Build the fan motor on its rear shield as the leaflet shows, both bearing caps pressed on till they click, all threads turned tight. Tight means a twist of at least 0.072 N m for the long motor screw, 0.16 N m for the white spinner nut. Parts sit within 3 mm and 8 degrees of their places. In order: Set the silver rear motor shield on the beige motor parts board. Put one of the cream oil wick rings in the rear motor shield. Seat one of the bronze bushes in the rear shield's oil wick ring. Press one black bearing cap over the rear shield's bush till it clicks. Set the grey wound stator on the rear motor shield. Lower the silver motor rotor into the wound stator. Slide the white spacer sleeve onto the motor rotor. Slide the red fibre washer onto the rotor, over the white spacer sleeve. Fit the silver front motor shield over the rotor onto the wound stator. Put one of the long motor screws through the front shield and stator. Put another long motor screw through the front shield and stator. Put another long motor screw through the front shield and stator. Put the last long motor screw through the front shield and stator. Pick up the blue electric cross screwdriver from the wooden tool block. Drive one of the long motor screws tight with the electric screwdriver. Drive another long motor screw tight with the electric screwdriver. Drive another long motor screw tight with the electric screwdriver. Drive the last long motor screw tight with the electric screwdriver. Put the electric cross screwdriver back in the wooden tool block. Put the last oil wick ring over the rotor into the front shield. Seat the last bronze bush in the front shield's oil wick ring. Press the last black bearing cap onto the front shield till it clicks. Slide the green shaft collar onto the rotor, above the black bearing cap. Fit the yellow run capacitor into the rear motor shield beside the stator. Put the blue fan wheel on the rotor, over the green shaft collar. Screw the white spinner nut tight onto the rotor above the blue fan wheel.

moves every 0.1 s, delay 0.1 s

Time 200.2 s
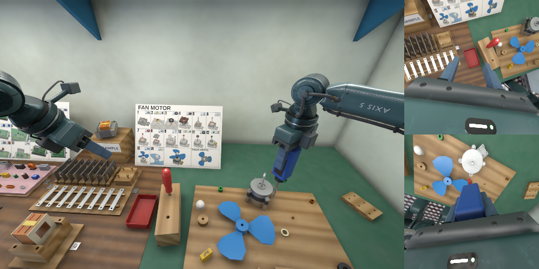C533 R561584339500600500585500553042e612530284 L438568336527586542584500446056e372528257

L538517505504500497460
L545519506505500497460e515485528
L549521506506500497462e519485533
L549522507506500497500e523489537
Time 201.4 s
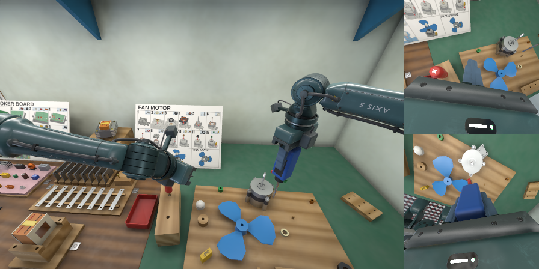C533 R561583339500600500585500553042e612529285 L499596344539570560584500445000e408529302

L548521506506500496500e543528523
L547521507506500496500
L547521507506500497500
L548522507506500497500e544532510
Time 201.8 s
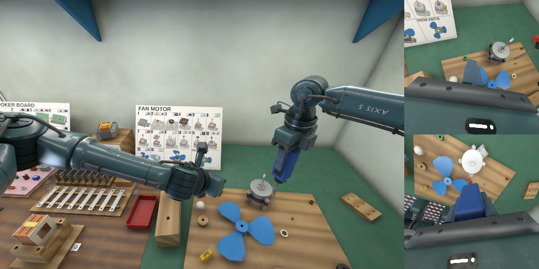C533 R561585339500600500585500553042e612530285 L517605346542564564583500445000e422540309

L548521507506500496500e545529506
L548521507505499496500e545529502
L547520507506499497500e544529498
L545520506506500497500e544527495
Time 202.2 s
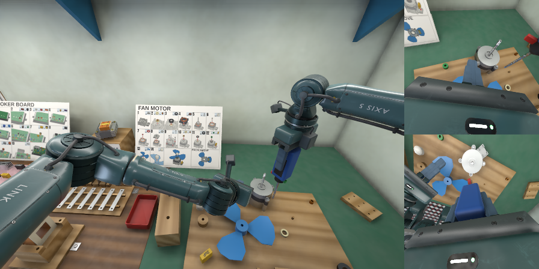C533 R561584339500600500585500553042e612530285 L538613348545556569584499445000e441552311

L536516506505500498500e534521493
L526512505503500498500e525516493
L515507503502500499500e515509495
L508504502e508505497
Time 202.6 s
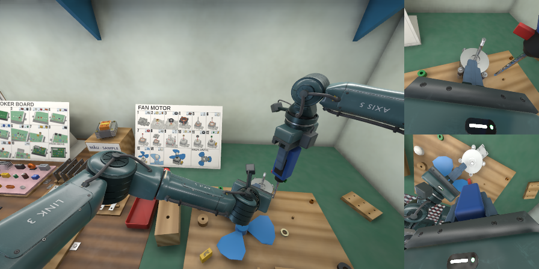C533 R561583339500600500585500553042e612530285 L553620350547550572584500445000e458562308

L503501501501500500500e504501499
hold
hold
hold
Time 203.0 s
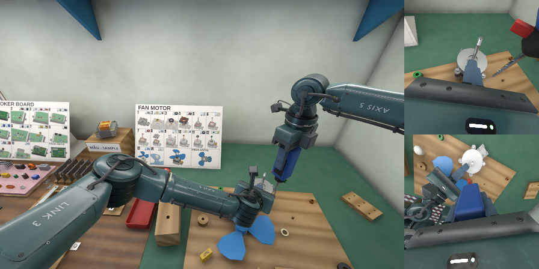C533 R561584339500600500585500553042e612530284 L554620350547550573584500445000e459562308

hold
L500501500
L500504500
L500507500
L500507500
L499508500
